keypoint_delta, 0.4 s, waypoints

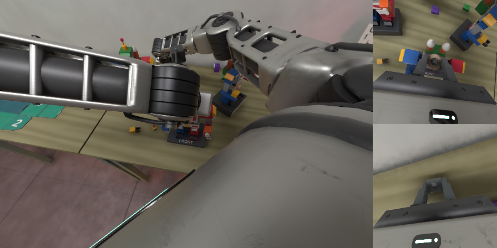R -74 428 650, 14 79 60, 97 0 -23, 33. L 6 280 247, 10 79 61, 99 0 -17, 35. Base. Head -36 57. Camera 452, 0 84 54, 100 0 0

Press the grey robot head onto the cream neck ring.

R500483500509500497490500502 L500501500490500502509499499
